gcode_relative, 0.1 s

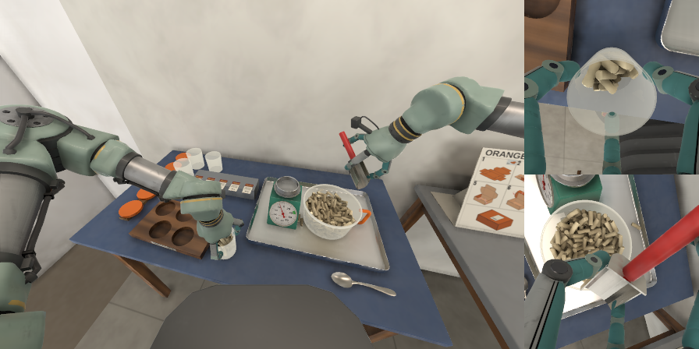R 534 -273 1046, 36 30 -89, 55 -83 -6, 88, tips 0 -11 147, 67 41 145, -54 42 145. L 395 121 868, 18 -1 -98, 44 -89 9, 71, tips 0 43 146, 38 -22 147, -38 -21 146. Base. Head 0 40. Camera 111 -1 1368, 76 0 -65, 0 -100 0

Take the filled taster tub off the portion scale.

T1 G91 G1 X0.3 Y-0.4 Z-0.2 A0.0 B0.0 C0.0 S73.7
T2 G91 G1 X0.0 Y0.7 Z-3.2 A0.0 B0.0 C0.0 S55.9
